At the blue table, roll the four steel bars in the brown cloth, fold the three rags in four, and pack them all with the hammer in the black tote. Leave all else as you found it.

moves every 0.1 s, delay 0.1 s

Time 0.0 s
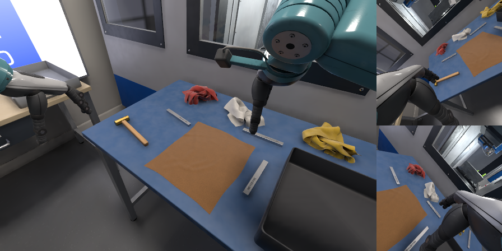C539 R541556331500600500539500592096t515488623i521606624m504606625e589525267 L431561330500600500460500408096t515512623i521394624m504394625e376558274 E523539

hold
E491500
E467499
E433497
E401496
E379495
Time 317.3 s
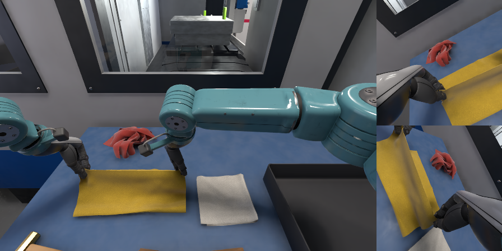C535 R497596332524594475463533587000t510541624i521544623m507554628e564536299 L431595330523595479515476404000t515457625i522447626m505450625e376535262 E500536

R500518518498496502500 L499517517503497503500
R500518517499496501500 L499518516503496502500e509501514
R500519516500496501500 L499519515502496502500e507502511
R500517513500496500500 L499516513502497503500e508504512
R501514511500497500500 L499514510502498503500
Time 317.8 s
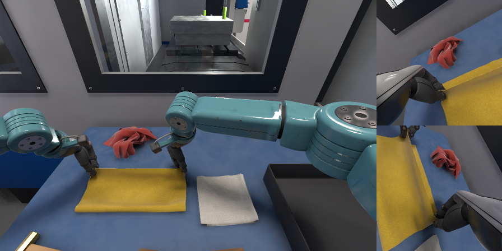C535 R497605341524594474456534583000t510541624i521544623m507554628e560543299 L431605338520597484522480405000t515457625i521447626m505450625e380537268 E500536

R501512508500498500500 L500511507
R500508505500498500500 L500508505501499501500
R500504502
L499501501
hold
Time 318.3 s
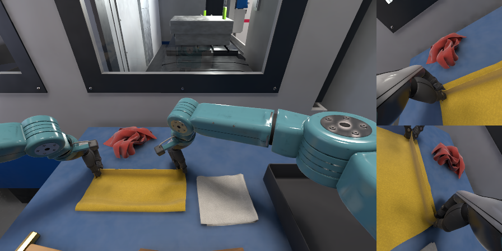C535 R497610344525593475453535581000t510541624i521544623m507553628e559545299 L431609341518598487524482405000t515457625i522447626m505450625e382538271 E500536

hold
Rt509530486 Lt503470485m500508495
Rt507519492i499495497m498491494 Lt502482492i498512494m499501498
Rt506497499i500514502m498508498 Lt500505498i499494498m499488500
Rt505480501i501526502m498517498 Lt500521500i500482500m499483501
Rt505477502i500527501 Lt500524500m500478501
Rt502480501i500520500m499514500 Lt500520501i501485500m500485501
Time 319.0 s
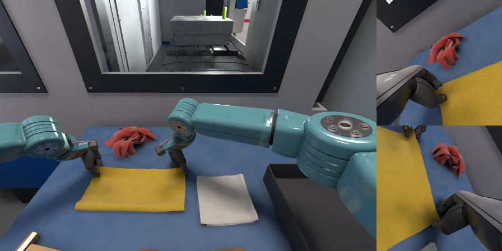C535 R497610344525593475453534581030t515524625i521570625m505569626e559545299 L430609341517598487525482405030t515475624i521431626m504431625e381538270 E500536

Rt500492500i500507500 Lt500509500i500494499m500493500
Rt500498500 Lt500502500
hold
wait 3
R500498501501500501500 L500499501
R501496502501499501500 L499497503501500500500
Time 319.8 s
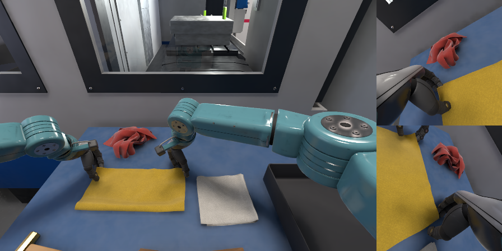C535 R497610344525594475453534581038t515520625i521573625m504573626e559545299 L431609341517598487524482405038t516480624i521427625m504427625e382538271 E500536

R502493503502499501500 L499493505502501500500
R502491504503499502500 L498491506502502500500
R502490505503499502500 L498491507501502500500
R502490505502498502500e505492500 L499492507501502500500
R501492503502498501500 L499493505501502500500
